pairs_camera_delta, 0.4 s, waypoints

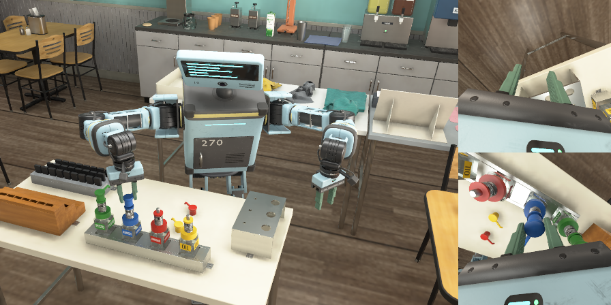R -343 153 1399, -2 88 48, -91 18 -37, 34. L 328 174 1419, -3 87 49, -83 26 -50, 48. Base. Camera 1049, 3 -87 -49

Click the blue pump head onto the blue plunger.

R: position x=+0 y=+19 z=+11 rotation rx=+0.1 ry=+0.0 rz=-0.1 grip=-7 | L: position x=-1 y=+1 z=+0 rotation rx=+0.2 ry=+0.1 rz=+0.1 | base forward=+0 left=+0 turn_left=+0.0
